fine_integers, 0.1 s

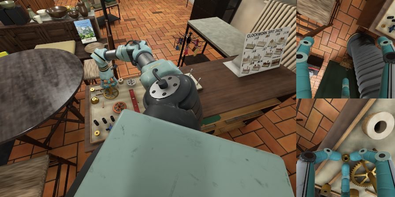R 502 -548 12, 0 0 -100, -69 73 0, 22, tips 0 -19 133, 16 9 133, -17 9 133. L 488 56 375, 0 0 -100, 0 -100 0, 142, tips 0 82 147, 71 -41 147, -71 -41 147. Base. Head -71 53. Camera 51 -73 652, 19 -57 -80, -95 -33 0
50245,-54788,1228,-11578,29173,-29,2226,0,-1944,13283,1611,927,13299,-1690,943,13289,48801,5632,37460,-31400,-15,30,14210,0,8201,14656,7109,-4105,14653,-7109,-4105,14653,0,0,0,-12390,9249

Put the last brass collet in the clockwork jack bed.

50279,-54759,794,-11583,29182,-2,2277,0,-2001,13315,1576,925,13292,-1683,929,13295,48783,5626,37464,-31410,-16,14,14210,0,8202,14656,7110,-4105,14653,-7109,-4105,14653,0,0,0,-12387,9248
